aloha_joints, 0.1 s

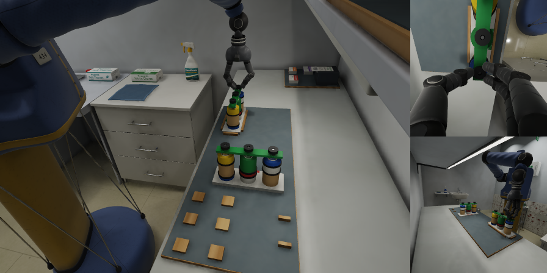R joints 104 3 -113 76 -73 19 6, 846 120 168, -1 0 -100, -92 40 1, 17, tips 0 -21 175, 15 17 177, -15 21 178. Torso joints 703. Camera 561 -896 600, 9 82 -56, 98 -16 -8
[1.823, 0.057, -1.965, 1.328, -1.267, 0.336, 0.113, 0.11, 0.000, -0.021, 0.175, 0.015, 0.017, 0.177, -0.015, 0.021, 0.178, 0.703]

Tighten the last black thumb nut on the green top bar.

[1.780, 0.071, -1.891, 1.319, -1.332, 0.274, 0.534, 0.02, 0.000, -0.005, 0.169, 0.015, 0.007, 0.173, -0.015, 0.006, 0.173, 0.703]
